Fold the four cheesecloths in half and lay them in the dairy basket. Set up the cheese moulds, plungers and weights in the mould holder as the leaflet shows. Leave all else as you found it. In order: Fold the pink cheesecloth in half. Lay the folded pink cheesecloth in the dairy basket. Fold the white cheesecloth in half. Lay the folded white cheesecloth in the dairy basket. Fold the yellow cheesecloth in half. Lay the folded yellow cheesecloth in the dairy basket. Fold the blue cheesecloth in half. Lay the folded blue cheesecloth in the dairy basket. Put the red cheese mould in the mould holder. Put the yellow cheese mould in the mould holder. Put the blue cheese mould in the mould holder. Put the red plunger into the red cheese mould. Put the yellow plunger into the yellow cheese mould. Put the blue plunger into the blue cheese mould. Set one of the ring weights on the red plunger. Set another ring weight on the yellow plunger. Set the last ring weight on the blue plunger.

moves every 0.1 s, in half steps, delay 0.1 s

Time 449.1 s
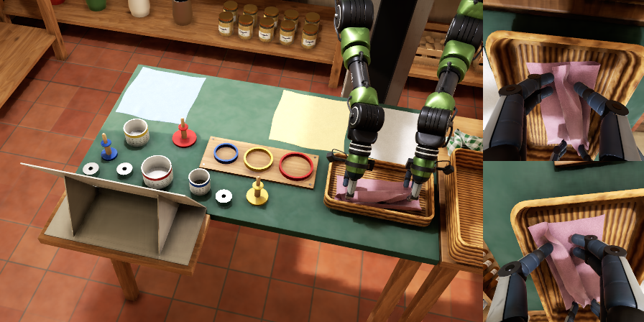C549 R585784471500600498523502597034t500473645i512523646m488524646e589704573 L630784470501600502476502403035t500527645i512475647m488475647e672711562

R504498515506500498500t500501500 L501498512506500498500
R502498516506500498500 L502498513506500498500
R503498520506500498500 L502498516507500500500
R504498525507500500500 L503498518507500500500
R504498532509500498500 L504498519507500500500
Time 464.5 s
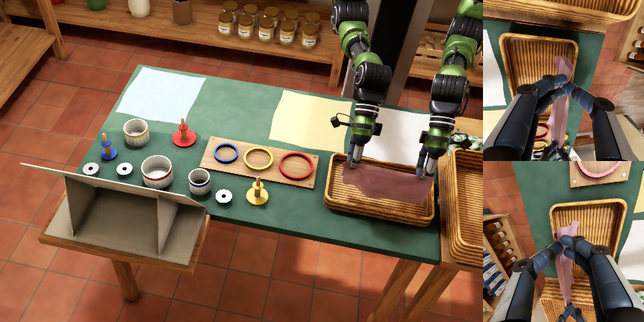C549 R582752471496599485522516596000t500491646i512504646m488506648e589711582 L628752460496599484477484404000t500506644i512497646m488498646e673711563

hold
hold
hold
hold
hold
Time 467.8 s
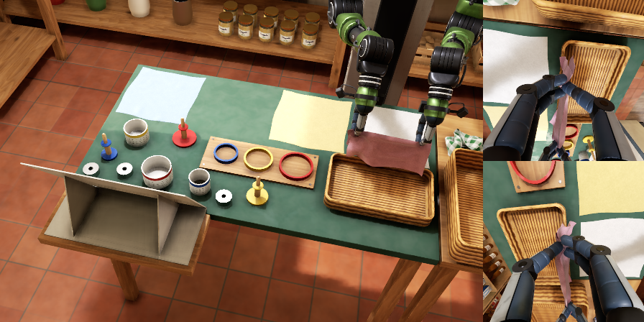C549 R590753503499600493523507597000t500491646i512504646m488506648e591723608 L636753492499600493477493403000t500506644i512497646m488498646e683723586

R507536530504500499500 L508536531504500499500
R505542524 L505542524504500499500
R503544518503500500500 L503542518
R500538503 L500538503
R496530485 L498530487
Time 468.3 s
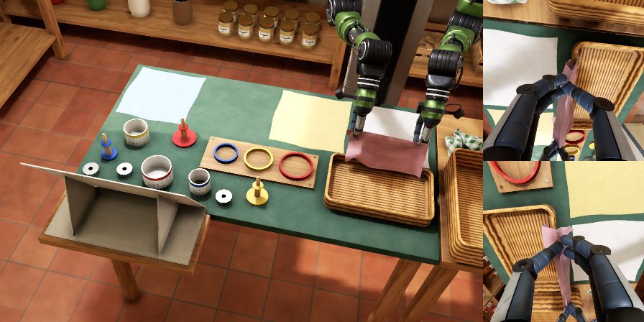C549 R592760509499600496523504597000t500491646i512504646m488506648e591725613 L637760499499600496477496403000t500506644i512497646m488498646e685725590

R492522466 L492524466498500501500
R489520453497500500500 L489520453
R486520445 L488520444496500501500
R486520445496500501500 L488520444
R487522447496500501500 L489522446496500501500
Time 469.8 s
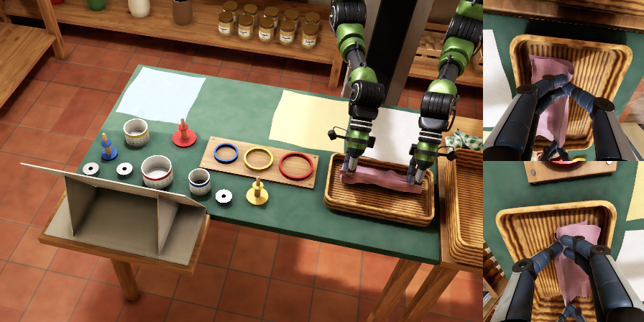C549 R586777483498600492523509597000t500491646i512504646m488506648e590717592 L631777472498600492477491403000t500506644i512497646m488498646e676717571

R493520470 L493520470
R494518475 L495518476
R494516479 L494514479
R495514484 L497514482
R498510487 L496510485
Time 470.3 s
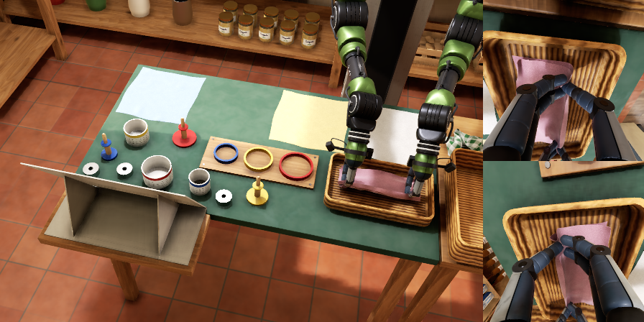C549 R584782477498600491523510597000t500491646i512504646m488506648e589713585 L630782466498600491477490403000t500506644i512497646m488498646e674713565

R497506492
hold
hold
L501498502
hold
hold
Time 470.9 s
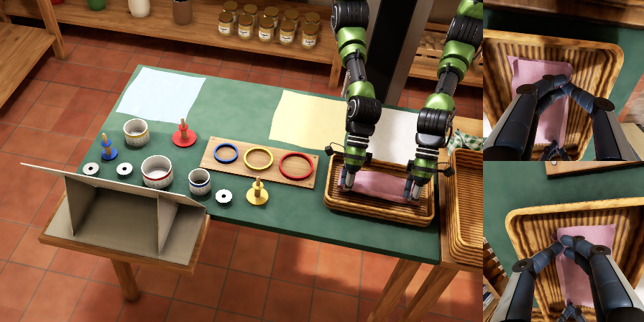C549 R584783475498600490523510597000t500491646i512504646m488506648e589711583 L629783464498600490477490403000t500506644i512497646m488498646e673711563

hold
R500498500t500535476i500476486m500472483 L502498499t500471480m500524485
R499496496t500525484i500486491m500482489 L500498497t500481487i500514491m500514491
R498496494t500502495i500506498m500502496 L501496494t500502497i500494498m500493498
R498496494t500485499i500519501m500517499 L498496494t500518501i500481500m500482500
R498498494t500481500i500521501m500519500 L498496494t500521503i500478502m500478502
R499496496i500517502m500517502 L498496494t500518503i500482502m500481502
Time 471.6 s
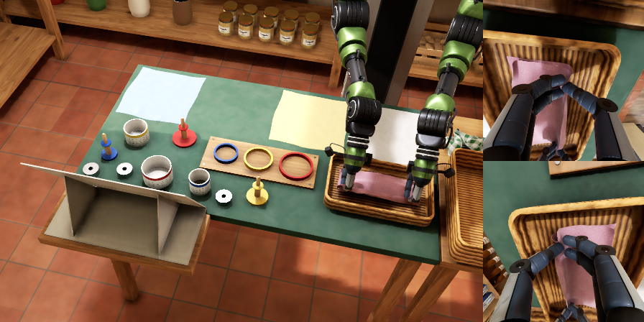C549 R583783474498600490523510597004t500489643i512510645m488510645e589711581 L629783463498600490477490403002t500510643i512491644m488492644e672711562

R498496494t500493501i500508501m500507501 L498496494t500507501i500492501m500490501
R498496494i500502500m500502500 L501496494m500497500
R498496494 L499496496
R499496496 L499498496
hold
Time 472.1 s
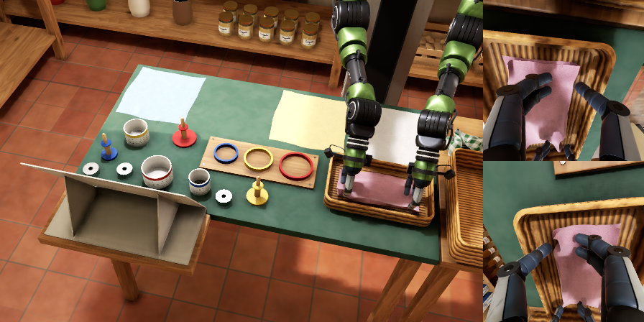C549 R583783472498599490523510597035t500473645i512525647m488525647e589709580 L629783462498600490477490403035t500527646i512475646m488475647e672709560

R500498500
L501498502
R501498502
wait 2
R500490500 L500490500
R499482498 L499482498
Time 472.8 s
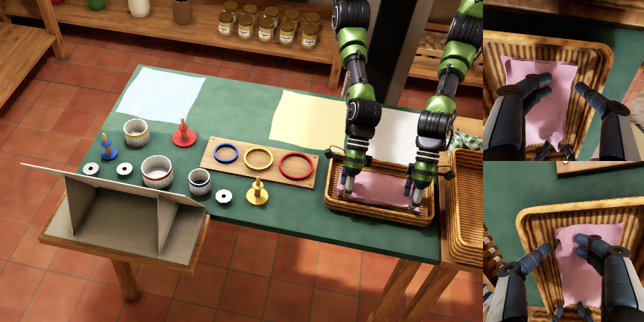C549 R583783472498600490523510597035t500473646i512525646m488525646e589709579 L628783461498600490477490403035t500527646i512475646m488475646e671709559

R499472496 L499472496
R499468496 L499466496
R499464498 L500464497
R500462500 L500462500
R501460504 L502462503
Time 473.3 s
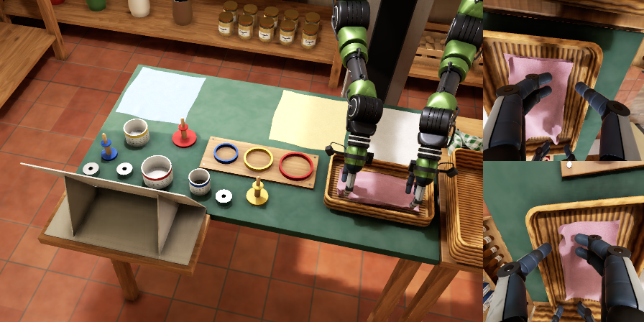C549 R583778471498599490523510597035t500473646i512525646m488525646e589709579 L628778460498599490477490403035t500527646i512475646m488475646e671709559

R506460511 L506460511
R512456526 L512456526
R521456544503500500500 L520454543503500500500
R527458560504500499500 L526458561504500499500
R533466570506500498500 L531466572
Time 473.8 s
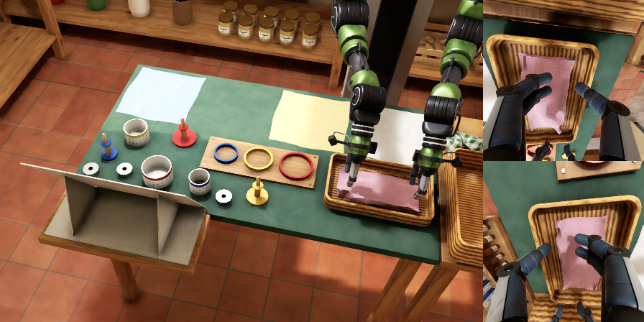C549 R585770474498600491523510597035t500473646i512525646m488525646e589712583 L630770464498600491477490403035t500527646i512475646m488475646e673712563

R534478575506500498500 L534480575506500498500
R534490575 L532490576
R534498575506500498500 L531498574506500498500
R534502575 L532502576506500498500
R533504578506500498500 L532502579506500498500
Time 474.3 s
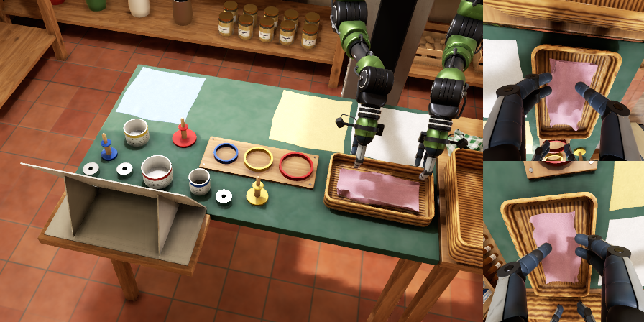C549 R591767488499600494523506597035t500473646i512525646m488525646e591718594 L636767478498600494477493403035t500527646i512475646m488475646e679719575

R533506580 L533506580506500498500
R533508580506500501500 L533508580
R533510578506500501500 L532510579504500499500
R532512576 L529514576504500499500
R530516573506500498500 L527516572504500499500
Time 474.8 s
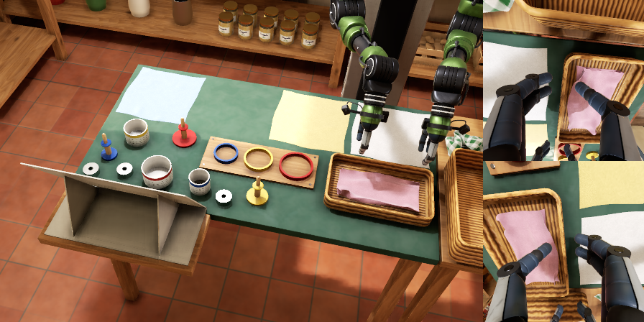C549 R597768502499600496523504597035t500473646i512525646m488525646e592723607 L642768492499600496477496403035t500527646i512475646m488475646e685724587

R527518570 L526518568504500499500
R524518562 L524518562504500499500
R518512544 L518512547
hold
R506502511502500499500
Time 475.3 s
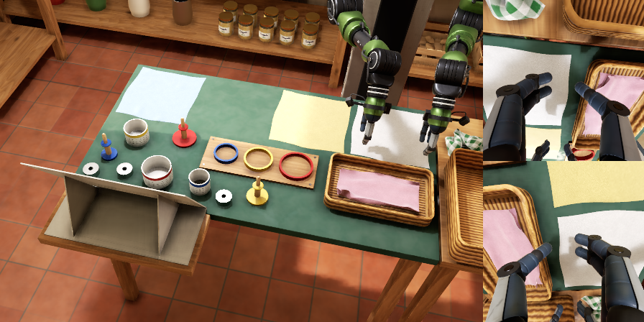C549 R602771515500600499523501597035t500473646i512525646m488525646e592726617 L647771505499600499477499403035t500527646i512475646m488475646e690727598

hold
hold
hold
R500506503 L500506503
R501514502 L500514503
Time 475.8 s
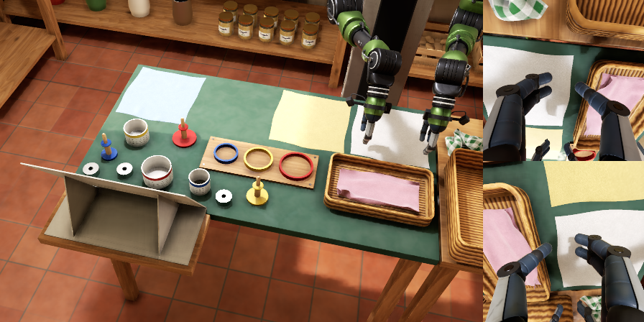C549 R603772516500600500523500597035t500473646i512525646m488525646e592726618 L647772505500600500477499403035t500527646i512475646m488475646e691727599

R501526502 L500526503
R501532502 L498534501
R501540502 L500540500
R501544504 L500546500
R500548503 L500546500
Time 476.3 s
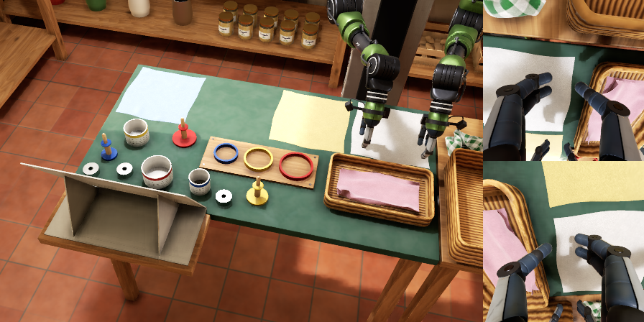C549 R603777516500600500523500597035t500473646i512525646m488525646e592726618 L647777505500600500477500403035t500527646i512475646m488475646e691727599

R500548503 L501548502
R500546503 L500546500
R500542503 L500542500
R500536503 L500536500
R500528503 L501528502
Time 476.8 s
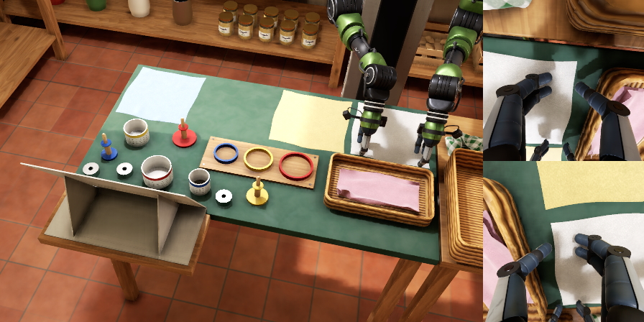C549 R603787516500600500523500597035t500473646i512525646m488525646e592726619 L647787505500600500477500403035t500527646i512475646m488475646e691727599

R500516503 L501518502
R500508503
hold
Rt500501500
Ri500500501 Li500500501
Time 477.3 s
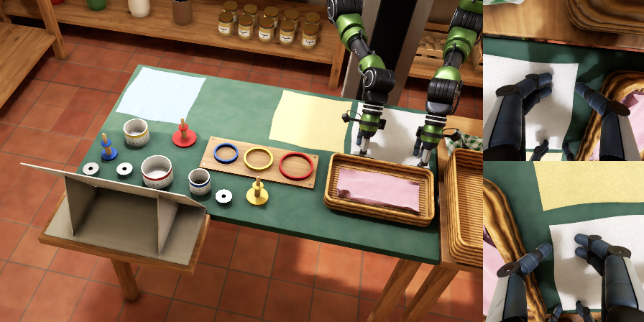C549 R603789516500600499523500597035t500473646i512525646m488525646e592726618 L647789505500600500477500403035t500527646i512475646m488475646e691727599

hold
Rm500500501
Lm500500501
Rt500505500i500496501m500496501 Lt500496500i500504501m500504501
R501504504t500505500i500495500m500495500 L501504504t500495500i500505500m500505500
R500504507t500505500i500495500m500494500 L500506507t500495500i500505500m500506500
R502506509t500505500i500494500m500494500 L502506509t500495500i500506500m500506500
R502504509t500505500i500494500m500494500 L502506509t500495500m500506500
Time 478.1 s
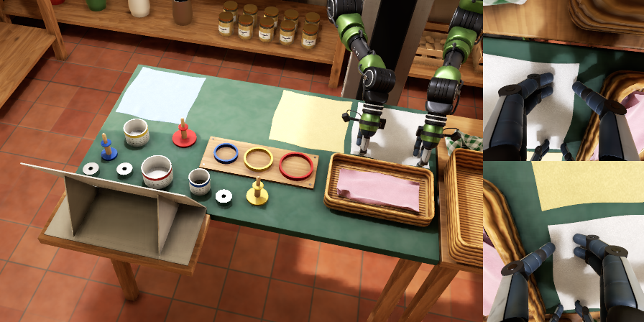C549 R603789517501600500523500597026t500479646i512522647m488522647e592726618 L647789506500600500477500403027t500522646i512477647m488477647e691727599

R502504509t500505500i500495500m500494500 L502506509t500495500i500505500m500506500
R502506509t500505500i500494500m500494500 L502506509t500495500i500505500m500506500
R502506509t500505500i500494500m500494500 L502506509t500495500i500505500m500506500
R502506509t500505500i500494500m500494500 L503506510t500495500i500505500m500506500
R502506509t500505500i500494500m500493500 L503506510t500494500i500505500m500506500
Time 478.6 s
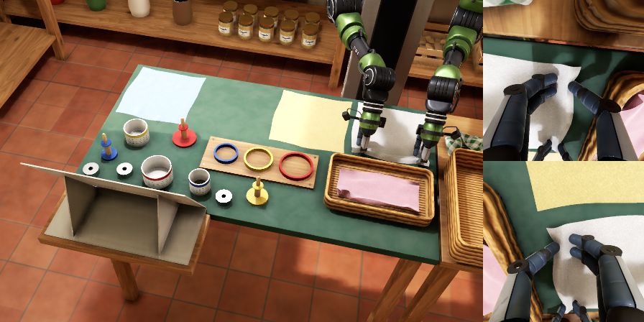C549 R603789518501600500523500597013t500486646i512516647m488516647e592726620 L648789507500600500477500403015t500515646i512483647m488483647e691727600

R503506510t500506499i500494499m500493499 L503506510t500494500i500505500m500506500
R501506512t500506499i500493499m500493499 L503506510t500499500i500506500m500507500
R502506513t500501499i500493499m500493499 L502506513t500500499i500506500m500502499
R501506514t500499500m500494500 L504508515i500506500
R501506514i500495500m500495500 L504506515i500506500
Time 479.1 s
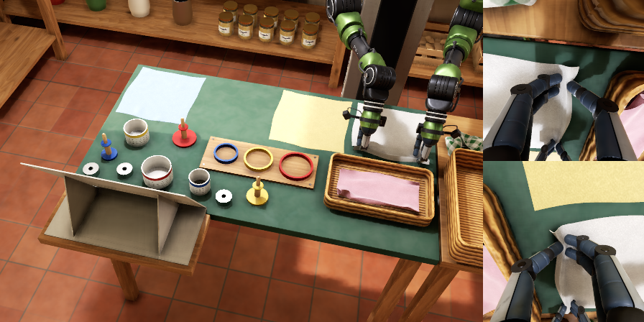C549 R604789519500600499523501597001t500491645i512509647m488508647e592726621 L648789508499600499477499403008t500514646i512490647m488487647e692727602

Ri500495500m500494500 Li500506500
Ri500495500m500494499 Li500505500
Ri500495500 Li500506500
Rt500512495i500491496m500490495 Lt500487495i500509496m500509497
Rt500525487i500483490m500480489 Lt500475487i500519489m500519491
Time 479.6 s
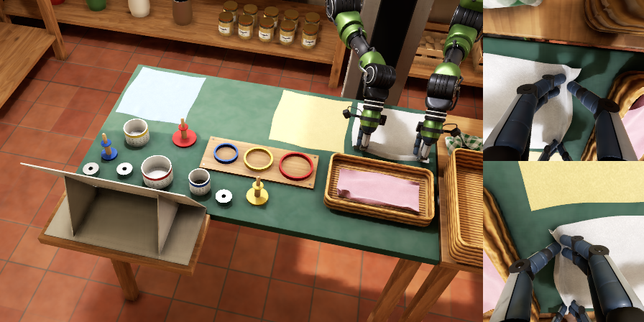C549 R604789520501600499523501597000t500488646i512503647m488503647e591727623 L648789509500600499477499403005t500514646i512496648m488488646e693727603

Rt500533479i500476484m500473483 Lt500468480i500525484m500525487
Rt500530480 Lt500473482
Lm500518490
Rm500475485 Lt500475484
R498502504
R499492506 L501492504
R501482504500500500500 L499482506
R502472506 L502472509
